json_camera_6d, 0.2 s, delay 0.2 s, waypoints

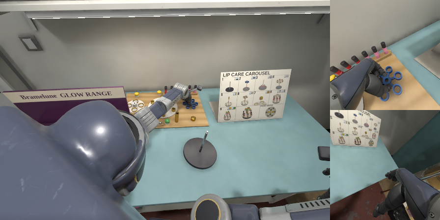R 420 206 371, 0 70 71, 77 -45 44, 96, tips 15 -12 123, 21 106 124, 4 106 125, -13 107 122, -28 104 102. L 173 -50 965, 34 67 66, -6 71 -70, 12, tips 15 -27 125, 15 -65 125, 6 -44 70, -10 -40 62, -21 -40 56. Base. Head 51 46. Camera 685, 0 -70 -72
{"right": {"position": [0.420, 0.206, 0.371], "rotation": [-0.634, -0.552, 0.541, 0.773, -0.454, 0.444], "gripper": 0.096, "thumb": [0.015, -0.012, 0.123], "index": [0.021, 0.106, 0.124], "middle": [0.004, 0.106, 0.125], "ring": [-0.013, 0.107, 0.122], "little": [-0.028, 0.104, 0.102]}, "left": {"position": [0.173, -0.050, 0.965], "rotation": [0.939, -0.201, -0.280, -0.055, 0.712, -0.700], "gripper": 0.012, "thumb": [0.015, -0.027, 0.125], "index": [0.015, -0.065, 0.125], "middle": [0.006, -0.044, 0.070], "ring": [-0.010, -0.040, 0.062], "little": [-0.021, -0.040, 0.056]}, "base": [0.000, 0.000, 0.000], "head": [0.883, 0.797]}

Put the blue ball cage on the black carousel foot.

{"right": {"position": [0.419, 0.207, 0.371], "rotation": [-0.634, -0.553, 0.541, 0.773, -0.455, 0.442], "gripper": 0.096, "thumb": [0.015, -0.012, 0.123], "index": [0.021, 0.106, 0.124], "middle": [0.004, 0.106, 0.125], "ring": [-0.013, 0.107, 0.122], "little": [-0.028, 0.104, 0.102]}, "left": {"position": [0.173, -0.056, 0.887], "rotation": [0.906, -0.070, -0.417, -0.256, 0.694, -0.672], "gripper": 0.000, "thumb": [0.016, -0.042, 0.121], "index": [0.017, -0.052, 0.122], "middle": [0.006, -0.044, 0.066], "ring": [-0.010, -0.041, 0.058], "little": [-0.021, -0.040, 0.054]}, "base": [0.000, 0.000, 0.000], "head": [0.873, 0.791]}
